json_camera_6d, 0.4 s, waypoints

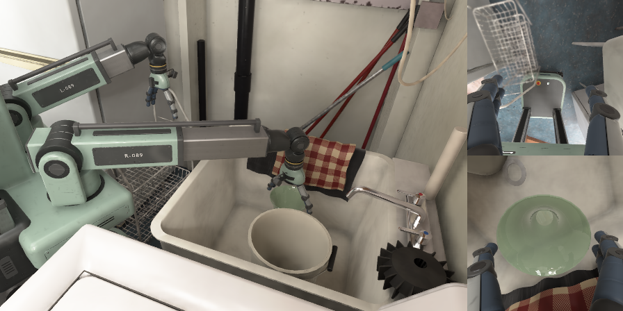R 192 147 1130, 1 79 61, -68 -44 59, 126, tips 0 -84 140, 12 82 142, -12 82 142. L -273 -181 1257, -3 82 58, 75 40 -53, 126, tips 0 75 146, 12 -74 147, -12 -74 147. Camera 1455, 3 -82 -58
{"right": {"position": [0.192, 0.147, 1.130], "rotation": [-0.732, 0.424, -0.534, -0.682, -0.437, 0.587], "gripper": 0.126, "thumb": [0.000, -0.084, 0.140], "index": [0.012, 0.082, 0.142], "middle": [-0.012, 0.082, 0.142]}, "left": {"position": [-0.273, -0.181, 1.257], "rotation": [0.665, -0.411, 0.623, 0.746, 0.405, -0.529], "gripper": 0.126, "thumb": [0.000, 0.075, 0.146], "index": [0.012, -0.074, 0.147], "middle": [-0.012, -0.074, 0.147]}}

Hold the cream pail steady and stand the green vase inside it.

{"right": {"position": [0.192, 0.146, 1.130], "rotation": [-0.732, 0.424, -0.534, -0.681, -0.438, 0.587], "gripper": 0.120, "thumb": [0.000, -0.070, 0.146], "index": [0.012, 0.067, 0.147], "middle": [-0.012, 0.067, 0.147]}, "left": {"position": [-0.273, -0.181, 1.257], "rotation": [0.665, -0.411, 0.623, 0.746, 0.404, -0.529], "gripper": 0.126, "thumb": [0.000, 0.075, 0.146], "index": [0.012, -0.074, 0.147], "middle": [-0.012, -0.074, 0.147]}}
